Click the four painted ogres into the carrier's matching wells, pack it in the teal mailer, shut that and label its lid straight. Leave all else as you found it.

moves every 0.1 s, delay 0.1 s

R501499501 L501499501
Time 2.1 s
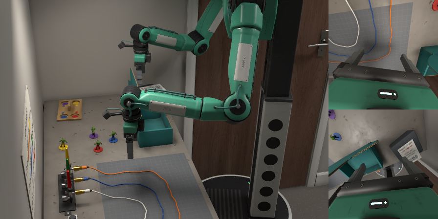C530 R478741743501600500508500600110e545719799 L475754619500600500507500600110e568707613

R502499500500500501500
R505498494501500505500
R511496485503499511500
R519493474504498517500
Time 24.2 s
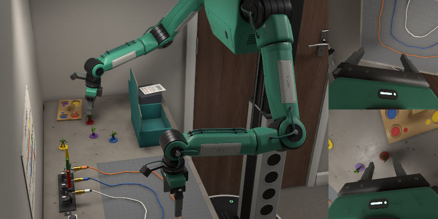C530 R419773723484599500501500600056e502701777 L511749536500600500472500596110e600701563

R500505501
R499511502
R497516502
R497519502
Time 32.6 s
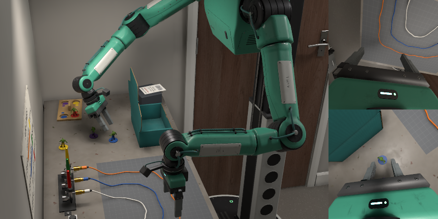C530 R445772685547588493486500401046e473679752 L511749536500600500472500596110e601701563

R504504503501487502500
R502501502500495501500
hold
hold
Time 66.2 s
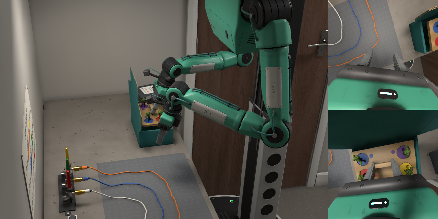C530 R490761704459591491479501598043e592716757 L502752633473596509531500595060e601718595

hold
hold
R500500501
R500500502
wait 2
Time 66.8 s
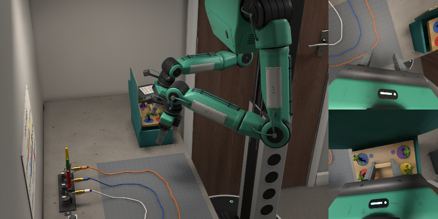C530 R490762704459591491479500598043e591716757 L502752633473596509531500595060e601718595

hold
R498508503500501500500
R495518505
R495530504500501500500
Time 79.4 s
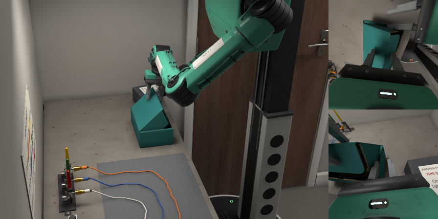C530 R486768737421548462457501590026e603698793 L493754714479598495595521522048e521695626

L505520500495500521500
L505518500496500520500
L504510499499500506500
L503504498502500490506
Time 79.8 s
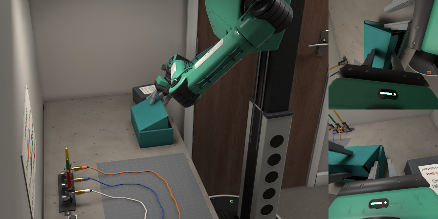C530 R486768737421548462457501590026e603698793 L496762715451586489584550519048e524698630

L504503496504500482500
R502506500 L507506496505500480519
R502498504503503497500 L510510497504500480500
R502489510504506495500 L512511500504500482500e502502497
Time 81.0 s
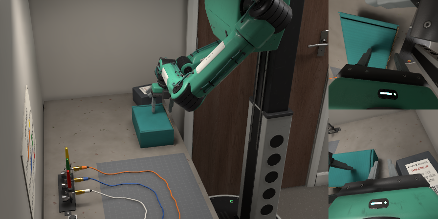C530 R485763744422559477472500596026e609698786 L501767715488599498597513522068e526700626

hold
L501498500
hold
hold
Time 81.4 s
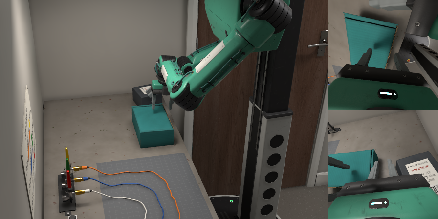C530 R485763744422559477472500596026e610698786 L501764715488599498597512522068e525699625

R501491503500502498534 L500491493501500500460
R500483509498506494500 L500484484501500499460
R499487523492515485500 L497485464503500497460
R498495537485524477500 L494492446504500495462
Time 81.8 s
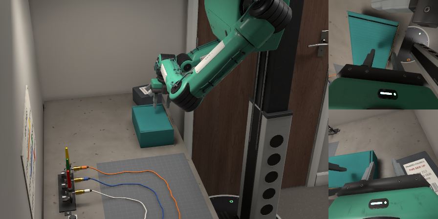C530 R485759746424562479476503597060e610697786 L501761712488599499597512522038e525698622

R499498541476528473500 L492498437506499492500e508492437
R504499538469528475500 L492501438508498488500e511490439
R517502537465529481500 L493500440509499483500
R531506536463531487500e525477506 L496497444510501479500
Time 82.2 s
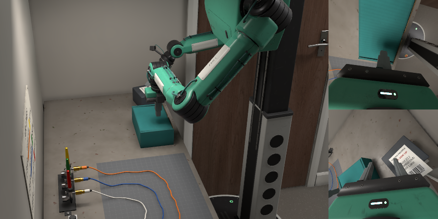C530 R485758764444580478526542587060e607695794 L496759684504600509597494524000e529694590

R541505531465532495500e539472492 L498494457509503482500
R541501527471531500500e542472486 L500494471506503489500
R532500521480524502500e532479486 L501496486503502495500
R519500513488515502500 L501499495
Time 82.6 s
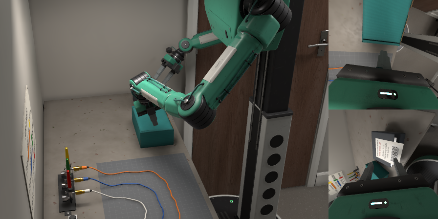C530 R502760778436571469559571539060e623684790 L495757667526595519594471519000e532691580

R508500506494507501500
R502500502498503501500
hold
R502499499
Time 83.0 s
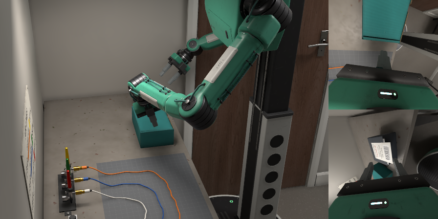C530 R505760780432567470561574527060e625682788 L495757667527594519594470518000e532691580

hold
hold
hold
hold
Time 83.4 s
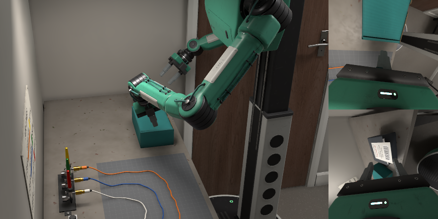C530 R505760780432567470561574527060e626682788 L495757667527595519594470518000e532691581

hold
R498503502500499500500
R494508504500498500500 L502499500
R490512502
R488514498500499500500
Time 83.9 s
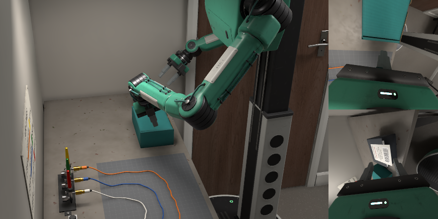C530 R502763781432567469561574528060e622685790 L495757667526595519594470518000e532691581

R489512496
R491509496501500500460
R496504497501500500460
R500500498500500500460
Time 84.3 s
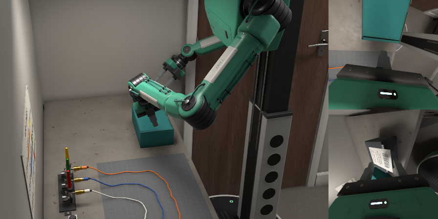C530 R498768780433567469561574529048e618689790 L495757667527595519594470518000e532691581

R498498498499500501462
hold
hold
R502501500
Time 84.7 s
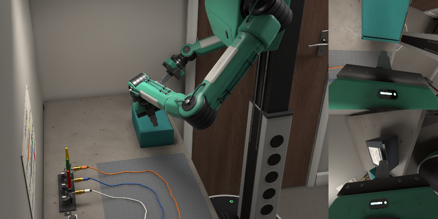C530 R498767779432566468560575528000e618689790 L495757667527594519594470518000e532691581

R502495500
R500487499
R498476498
R495471497500499499500
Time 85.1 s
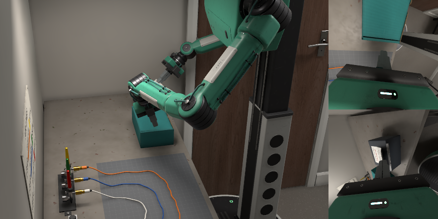C530 R497763779432567468561575528000e619688790 L495757668527594519594470518000e532691581

R492469496499498499500
R489470496499498499500
R480470494497497498500
R469471492495495498500
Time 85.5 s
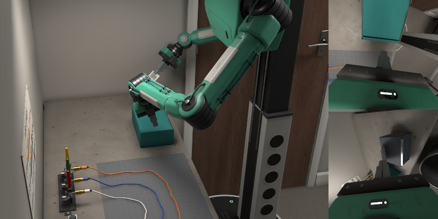C530 R491749777435567465561574528000e616687794 L496757667526595519594470518000e532691581

R459480489494493497500
R454491486493492496500
R453489481494494497500
R456482477497497498500
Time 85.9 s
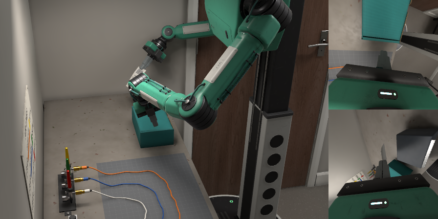C530 R471742771442566452562573527000e595695805 L495757668527595519594470518000e532691580

R461475473
R464471470
R467468469501501501500
R469469469501502501500
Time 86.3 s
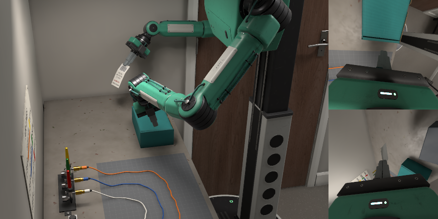C530 R456733761443567452563573527000e580700806 L495757667526595519594470518000e532691580

R469470467501504501500
R470473464502506502500
R472479459502509502500
R475487456502512501500
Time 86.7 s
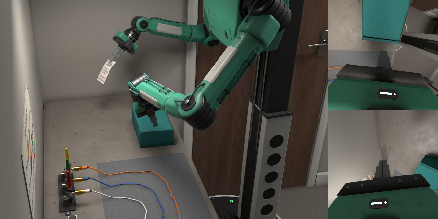C530 R440720744438567459564574523000e559711795 L495757668527595519594470518000e532691580

R481499454502517501500
R489510454502520501500
R501519455501520501500
R512524459501519501500
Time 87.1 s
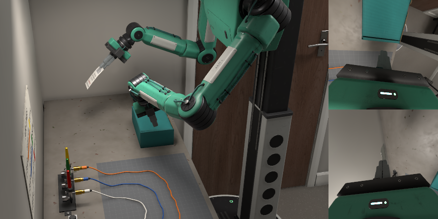C530 R434723726430567476567573509000e553720774 L495757667527594519594470518000e532691580

R526526465502514501500
R537524471503509501500
R545521479e548494479
R550518484502500500500e549491495
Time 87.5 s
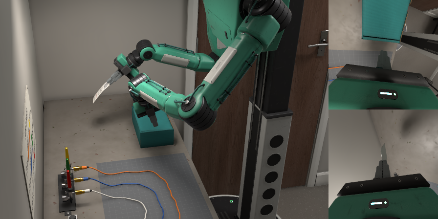C530 R449735711426567492567574499000e573722747 L496757667526594519594470518000e532691580

R552516489502497500500e550488504
R553514491502495500500e550485509
R554513492502494500500e549481514
R552512492502494501500e546479515
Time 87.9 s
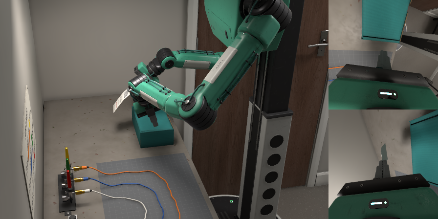C530 R471741706427567489567574506000e596715750 L496757667527594519594470518000e532691580

R549512493502494501500
R544510494502494500500
R533507495501496500500
R522505497500497500500
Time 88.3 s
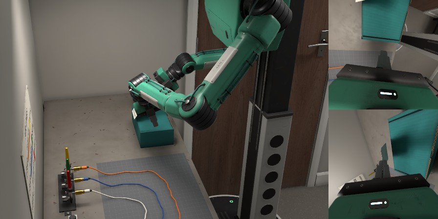C530 R490745703427567486566574513000e612706754 L496757667526595519594470518000e532691581

R512503498
R505501500
hold
hold
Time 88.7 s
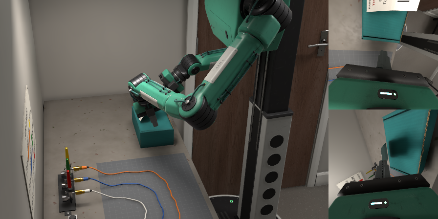C530 R493746703427567484566574514000e614704755 L495757667527594519594470518000e532691581

hold
hold
R500500501
R500500502
hold
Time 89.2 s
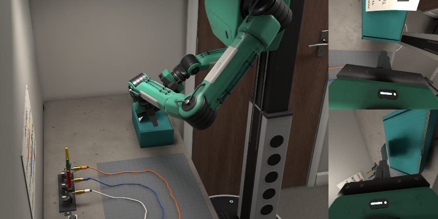C530 R492746703427567484566574514000e614705756 L496757667526594519594470518000e532691581

hold
hold
R504500504
R506502508
R504508507e500498508
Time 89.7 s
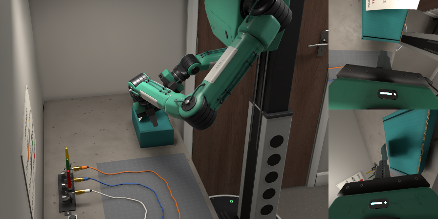C530 R493746704427567484566574514000e615704756 L495757667526594519594470518000e532691581

R503513503e499500504 L501500502
R506515502e503498500 L499501507
R512515502e508494499 L497501516
R514516503e509493499 L494503530
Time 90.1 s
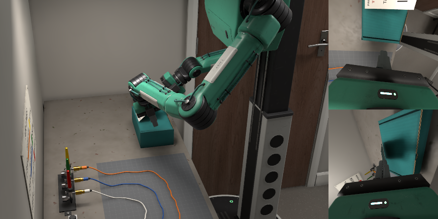C530 R495752706427567484566574514000e617702758 L495758669527594519594470518000e531691583

R513517503e508494498 L492506542
R510519503e505496497 L491507551
R507518503e503498497 L490507552
R506516502e501499497 L491507550500500500500
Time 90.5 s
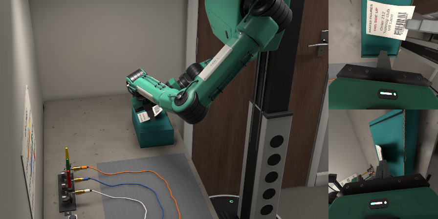C530 R500760707427567484565574514000e620700757 L491761688527594519594470518000e524694602

R505514500e500500497 L493507544
R503509500e499501497 L497511529
R502505500e499501498 L501515515
R502502500e499501499 L503516506
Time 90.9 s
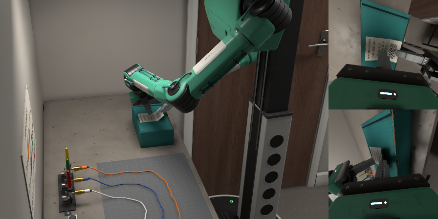C530 R501765707427567484565574514000e620700756 L489764703527594519593469518000e522695615

R502501499501500500516e499501500 L504514502
R501499499 L503508500
R500496499500500500510
R507494501 L502506499
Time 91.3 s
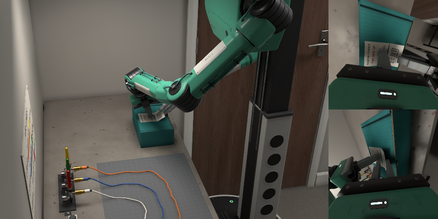C530 R501766707427567485565574515016e620700756 L489769705527594519594470518000e523696618

R516492504499500500504
R525491506
R529492507500500500514 L502505499
R521492509 L500496499
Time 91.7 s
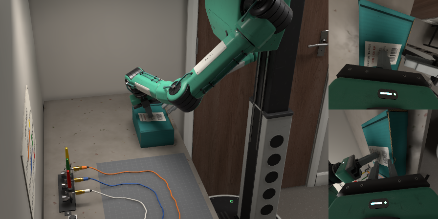C530 R509763709427567484565574514037e629692756 L489769705527594519594470518000e522696618

R508491512 L496489498
R503487520e502492525 L487490497
R503484525 L482498496
R504486523 L488508498
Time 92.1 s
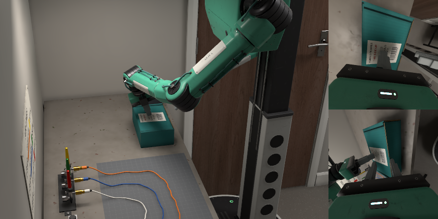C530 R513758716427567484565574514040e631687765 L485766704527594519594470518000e521694618

R503490515 L497514499
R503494507 L501510499
R501498501 L502506499
L505497499
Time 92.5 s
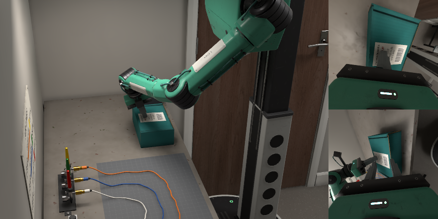C530 R514754721427567484565575514040e632685769 L483768704527594519594470518000e521694620

L512488501
L529487506
L542491508
L539502507
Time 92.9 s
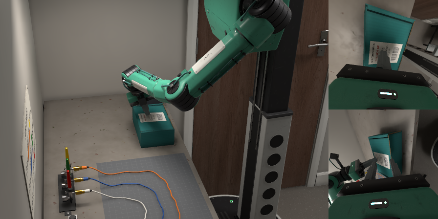C530 R513755721427567484565574514040e632685769 L491765705527594519594470518000e524697615

L525510504
L512515502
L503514501
L501508500
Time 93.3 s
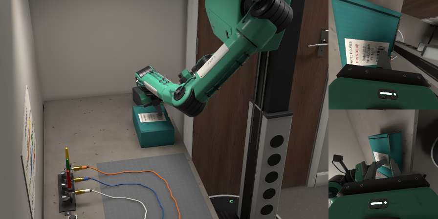C530 R514754721427567484565575514040e631685769 L500769707527594519594470518000e527700616

L501505500
L501498500e497498498
L500488498
L497471489
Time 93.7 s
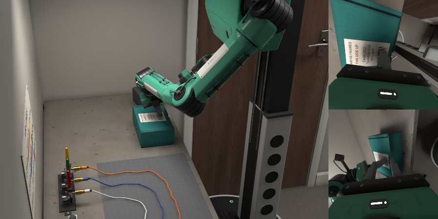C530 R514755721427567484565575514040e632685769 L500769707527594519594470518000e526699615

L494458478500500500540
L491461466500500500540
L488470459500500500540
L490479466500500500531
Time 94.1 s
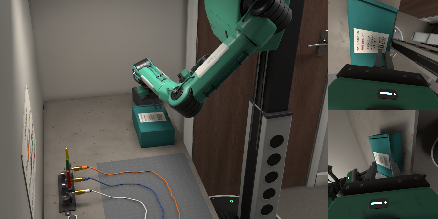C530 R514754721427567484565575514040e632685769 L496753696526595519594470518029e524694601

L494486477
L498494490
hold
L501499500
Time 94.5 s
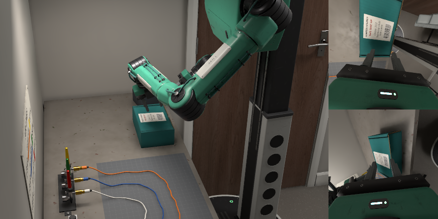C530 R514754721427567484565574514040e632685769 L494748688526595519594470518050e524692596

hold
L501500501500500500460
L500504506500500500460
L500509514500500500460
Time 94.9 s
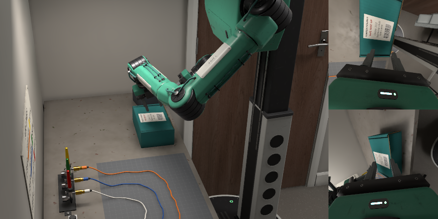C530 R514754721427567484565574514040e632685769 L494749688527594519594470518031e524692597

L499516526500500500480
L497522536
L497525536
L498523529
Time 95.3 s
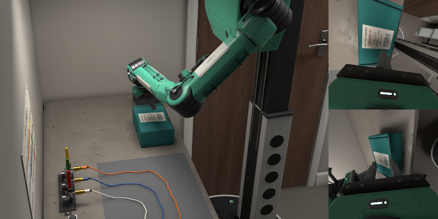C530 R514754721427567484565574514040e632685769 L492757700527594519593469518000e522695611

L499521517
L501520508e501503513
L501517502
L501514500
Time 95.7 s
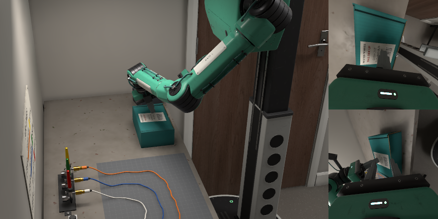C530 R514754721427567484565574514040e632685769 L492766707527594519593470518000e523696618

L501508499
L501501499
L501495499
L501486498
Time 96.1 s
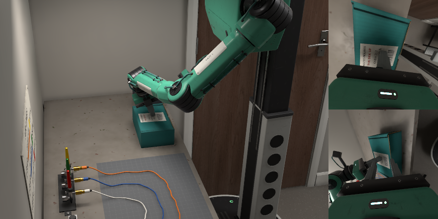C530 R514754721427567484565575514040e632685769 L492769707527594519594470518000e523697619

L500471492
L499461484500500500540
L498462472500500500540
L498470465500500500538
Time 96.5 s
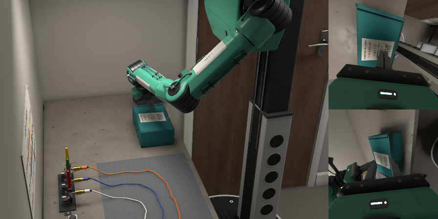C530 R514754721427567484565575514040e632685769 L491758704527595519594470518012e521694613

L498479470
L499487481
L500494491
L501498497
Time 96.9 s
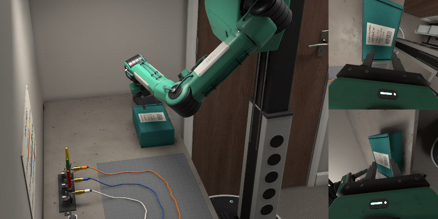C530 R514754721427567484565574514040e632685769 L490748692526595519594470518050e521691601

hold
hold
hold
hold
